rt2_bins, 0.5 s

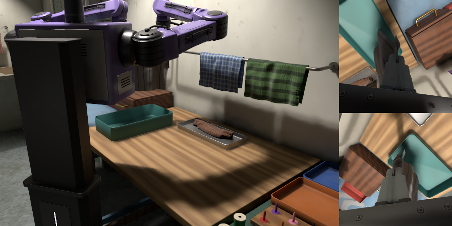R 542 -139 364, 21 4 -98, -94 -26 -22, 3. L 490 54 364, 22 4 -98, 94 26 22, 3. Base. Camera -803 -587 536, 90 29 -32, 30 -95 -1

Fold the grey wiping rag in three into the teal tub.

0 133 155 111 125 146 176 243 98 141 111 125 145 177 242 128 128 128
